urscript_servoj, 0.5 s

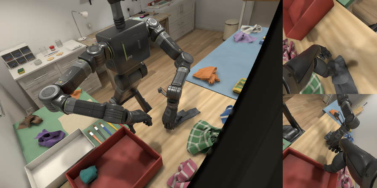R joints 74 72 -81 101 118 -68 -69, 389 -296 980, 1 0 -100, 0 100 0, 60, tips 15 9 124, 21 84 125, 4 84 125, -13 85 122, -28 87 109. L joints 56 2 -75 73 60 -79 -26, 409 -81 835, 2 39 -92, 3 92 39, 48, tips 15 -15 124, 21 -78 125, 4 -79 126, -13 -79 122, -28 -80 109. Torso joints 357. Base. Camera 843 -561 1619, -63 44 -64, 68 72 -17
servoj([1.2966, 1.2548, -1.4204, 1.7715, 2.0543, -1.1811, -1.2042]) # right
rq_move(96) # right
set_thumb([0.015, 0.009, 0.124]) # right
set_index([0.021, 0.084, 0.125]) # right
set_middle([0.004, 0.084, 0.125]) # right
set_ring([-0.013, 0.085, 0.122]) # right
set_little([-0.028, 0.087, 0.109]) # right
servoj([0.9831, 0.0268, -1.3067, 1.2777, 1.0385, -1.3762, -0.4564]) # left
rq_move(127) # left
set_thumb([0.015, -0.015, 0.124]) # left
set_index([0.021, -0.078, 0.125]) # left
set_middle([0.004, -0.079, 0.126]) # left
set_ring([-0.013, -0.079, 0.122]) # left
set_little([-0.028, -0.080, 0.109]) # left
set_torso([0.357])
set_base([0.000, 0.000, 0.0000])

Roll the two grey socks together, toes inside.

rq_move(95) # right
set_index([0.021, 0.085, 0.125]) # right
set_little([-0.027, 0.087, 0.109]) # right
servoj([0.9995, 0.0279, -1.3091, 1.2881, 1.0412, -1.4120, -0.4437]) # left
rq_move(100) # left
set_thumb([0.015, -0.011, 0.124]) # left
set_index([0.021, -0.083, 0.125]) # left
set_middle([0.004, -0.083, 0.126]) # left
set_ring([-0.013, -0.083, 0.122]) # left
set_little([-0.028, -0.086, 0.109]) # left
set_base([0.000, 0.000, -0.0002])
